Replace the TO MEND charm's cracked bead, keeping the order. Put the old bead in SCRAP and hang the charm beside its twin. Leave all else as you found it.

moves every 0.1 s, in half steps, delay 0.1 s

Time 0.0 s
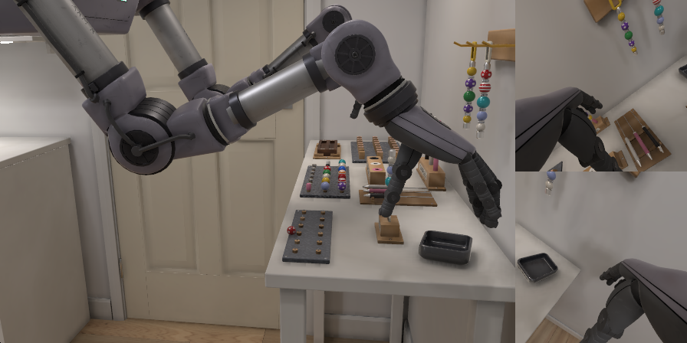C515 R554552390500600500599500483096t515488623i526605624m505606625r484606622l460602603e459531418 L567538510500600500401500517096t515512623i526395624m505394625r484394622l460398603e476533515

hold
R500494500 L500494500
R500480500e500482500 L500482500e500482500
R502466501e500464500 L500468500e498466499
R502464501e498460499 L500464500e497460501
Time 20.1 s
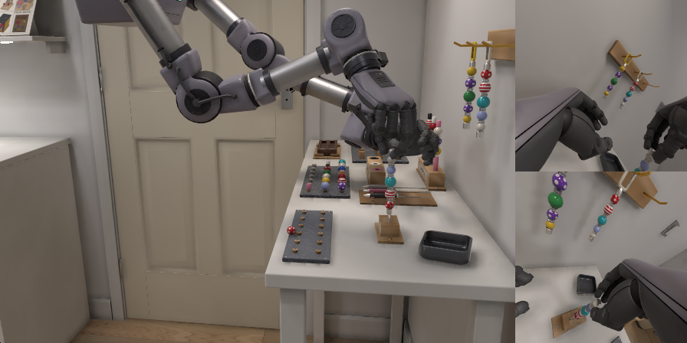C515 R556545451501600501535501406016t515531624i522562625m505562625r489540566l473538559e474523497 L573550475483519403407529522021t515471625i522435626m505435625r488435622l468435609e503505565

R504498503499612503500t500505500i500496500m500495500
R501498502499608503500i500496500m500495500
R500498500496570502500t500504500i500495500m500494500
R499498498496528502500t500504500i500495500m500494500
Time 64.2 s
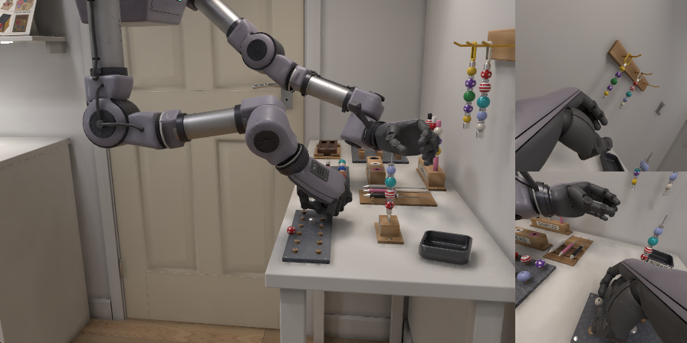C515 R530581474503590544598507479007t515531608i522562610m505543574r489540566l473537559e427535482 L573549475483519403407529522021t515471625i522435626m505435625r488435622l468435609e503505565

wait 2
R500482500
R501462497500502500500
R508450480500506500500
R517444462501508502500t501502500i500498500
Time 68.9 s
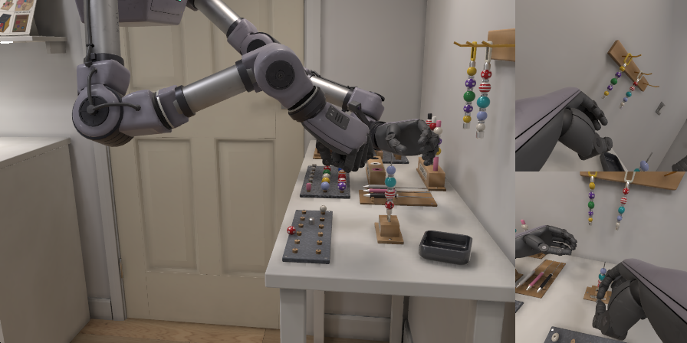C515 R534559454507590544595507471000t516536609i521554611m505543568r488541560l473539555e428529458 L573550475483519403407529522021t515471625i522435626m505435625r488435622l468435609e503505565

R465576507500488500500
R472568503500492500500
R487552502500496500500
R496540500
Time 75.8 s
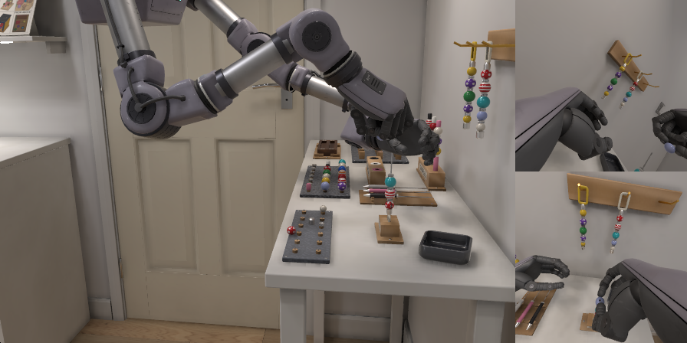C515 R548541455512590542591507459002t515534608i522558610m505543569r488541561l473539555e445530464 L574549475483519403407530522021t515471625i522435626m505435625r488435622l468435609e503505565

R448574526
R456584523
R455584521
R456582520
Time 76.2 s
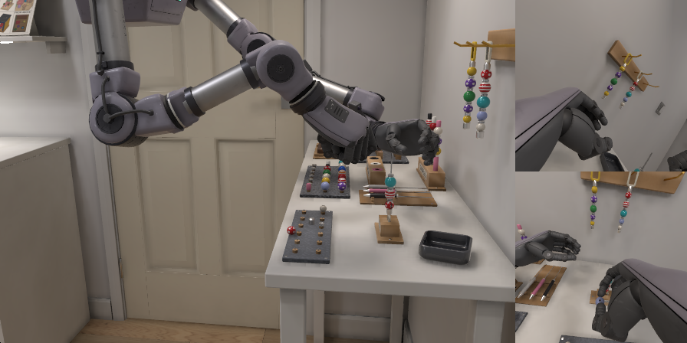C515 R537557461512590543591507460002t515534608i522558610m505543569r488541561l473539555e430534471 L573549475483519403407529522021t515471625i522435626m505435625r488435622l468435609e503505565

R462576517
R472564515
R480556510
R489546505
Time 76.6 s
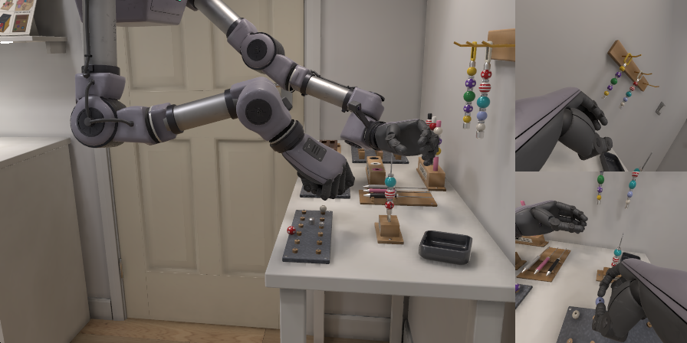C515 R529572464512590543591507460002t515534608i522558610m505543569r488541561l473539555e422534477 L573550475483519403407529522021t515471625i522435626m505435625r488435622l468435609e503505565

R496532502
R500516500
hold
hold
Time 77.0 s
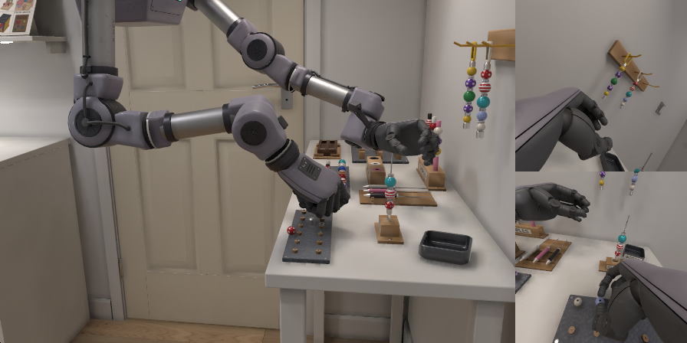C515 R528578465512590543591507460002t515534608i522558610m505543569r488541561l473539555e422535478 L573549475483519403407529522021t515471625i522435626m505435625r488435622l468435609e503505565

hold
hold
R502506499
R502510499
R503512501
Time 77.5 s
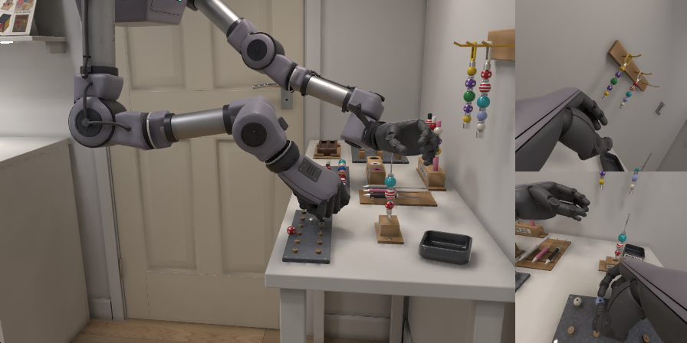C515 R529579465512590543591507460002t515534608i522558610m505543569r488541561l473539555e422535478 L573550475483519403407529522021t515471625i522435626m505435625r488435622l468435609e503505565

R501510502
R500508500
R500506500t500501500
Ri500499500
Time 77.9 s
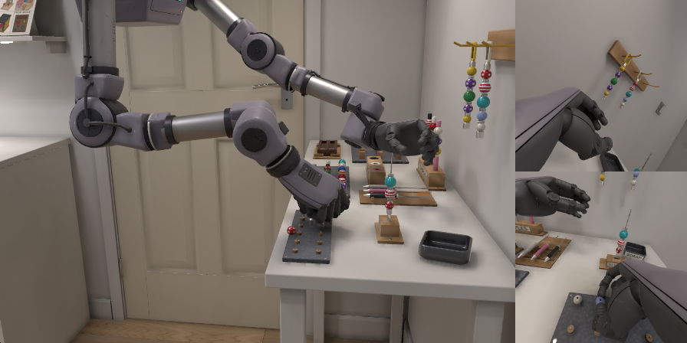C515 R529581465512590543591507460002t515533608i522558610m505543569r488541561l473539555e423535478 L573550475483519403407529522021t515471625i522435626m505435625r488435622l468435609e503505565

Rt500499500i500501500
hold
Rt500499500i500502500
Rt500498500i500502500
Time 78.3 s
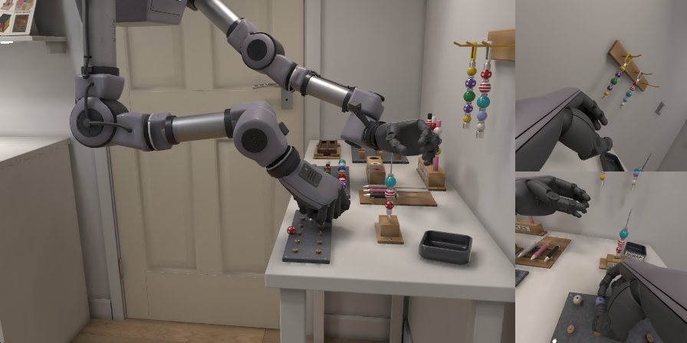C515 R529581465512590543591507460004t515532608i522560610m505543569r488541561l473539555e423535478 L573550475483519403407529522021t515471625i522435626m505435625r488435622l468435609e503505565

Rt500497500i500503500
Ri500503500m500500501r500500501l500500501
Rm500500503r500499503l500499502
Rm500500504r500499504l500499503
Rm500500504l500499503
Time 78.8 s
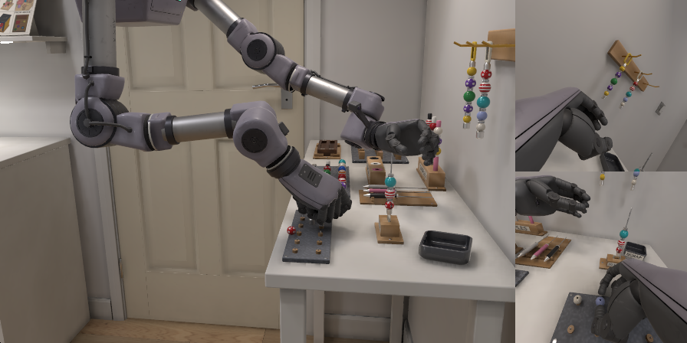C515 R529581465512590543591507460008t515530608i522563610m505543571r489541563l473538557e423535478 L573549475483519403407529522021t515471625i522435626m505435625r488435622l468435609e503505565

Rr500500502
hold
Rr500500501
hold
R499498498
R499482498
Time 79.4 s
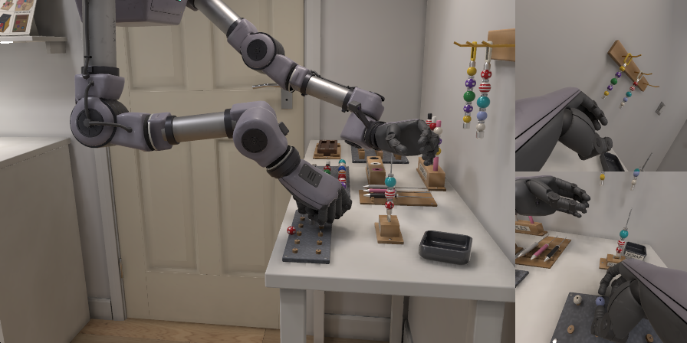C515 R529581465512590543591507460009t515529608i522563610m505543574r489540566l473537559e423535478 L573550475483519403407529522021t515471625i522435626m505435625r488435622l468435609e503505565

R503462496t500500501
R513448482
R526444464t500502501i500498500
R539442444t500501499i500499499
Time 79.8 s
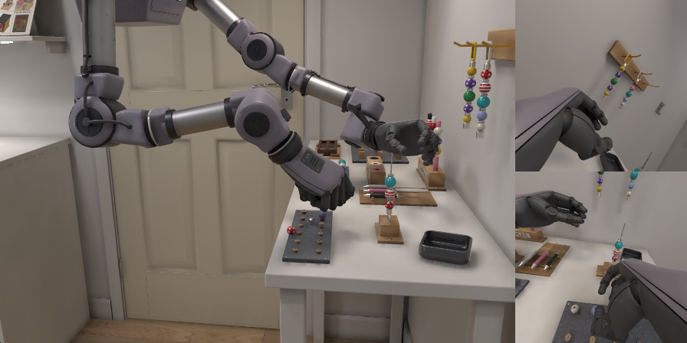C515 R531571461512590543591507460008t515530609i522563610m505543574r489540566l473537559e425534472 L573550475483519403407529522021t515471625i522435626m505435625r488435622l468435609e503505565

R545444434t501503499i500497499m500500498r500500499l500500499
R548446431t500502500i500498500m500500501r500500501l500500501
R549450437500502500500t500501499i500498499m500500499r500500499l500501500
R557464453t500499500i500500501m500500501r500500501l500500501
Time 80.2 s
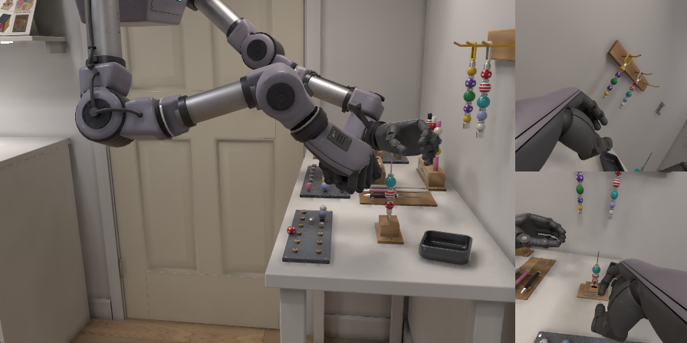C515 R541559447512590543591507459004t515532608i522560609m505543574r489540566l473538559e435529457 L573550475483519403407529522021t515471625i522435626m505435625r488435622l468435609e503506565

R564482472t500499500i500499500
R563496492t500501500i500498500m500500499r500500499l500500499
R554502508t500501500i500499500m500500501r500499500l500500499
R534504523i500501500m500500501l500500501
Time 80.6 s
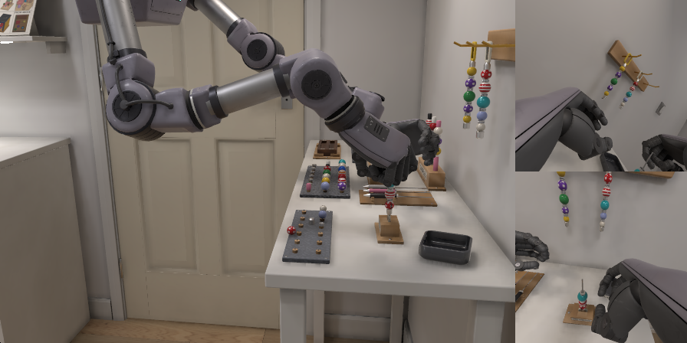C515 R554557444512590543591508459004t516532608i522559609m505543573r489540565l473538559e450527459 L573549475483519403407529522021t515471625i522435626m505435625r488435622l468435609e503505565

R516504532r500500501l500500501
R507502530
R503502523
R502502513
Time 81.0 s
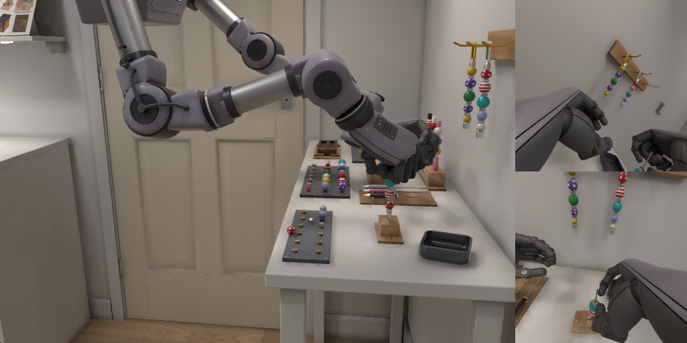C515 R557558450512590543591507459004t516532608i522560609m505543574r489540566l473538560e453529465 L573550475483519403407529522021t515471625i522435626m505435625r488435622l468435609e503505565

hold
hold
Rt500502500i500499500
Rt500505500i500495500
hold
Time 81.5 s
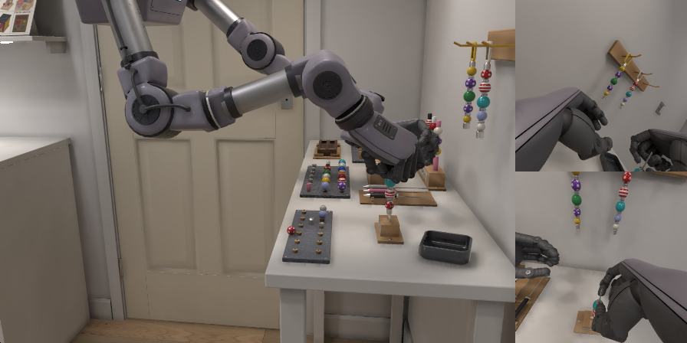C515 R557558450512590542591507459001t516534608i522559609m505543574r489540566l473538560e453529466 L573549475483519403407529522021t515471625i522435626m505435625r488435622l468435609e503505565

Ri500495500
Rt500503500i500495500
Rt500500499i500498499m500500499r500500499l500500499
Rm500500497r500500497l500500498
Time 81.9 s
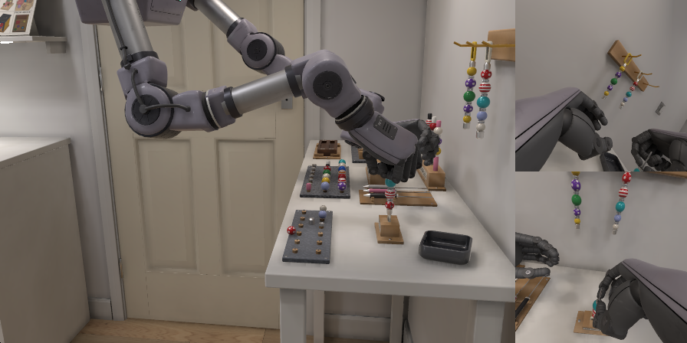C515 R557558450512590542591507459000t515536609i522555610m505543574r489540566l473538560e453529466 L573549475483519403407529522021t515471625i522435626m505435625r488435622l468435609e503505565

Rt501503499i500497498l500500497
Rm500500497r500500497
Rm500500497r500501498l500500498
Rr500501498l500501498
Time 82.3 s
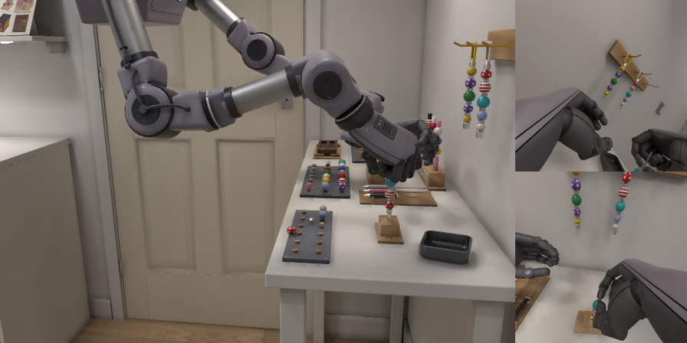C515 R557558450512590542591507459000t516536609i522555610m505543570r489540562l473538556e453529466 L573549475483519403407529522021t515471625i522435626m505435625r488435622l468435609e503505565

R500498500m500500498
R500488500r500500499
R500472500
R500456500
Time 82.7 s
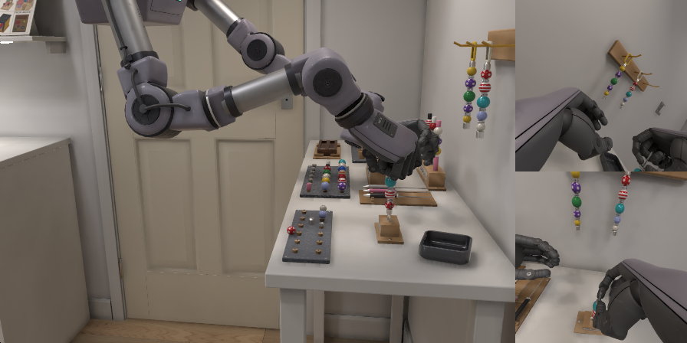C515 R557555450512590542591507459000t516536609i522555610m505543568r489541561l473539555e453528465 L573550475483519403407529522021t515471625i522435626m505435625r488435622l468435609e503505565

R500444500
R492434497
R478434493
R449458484
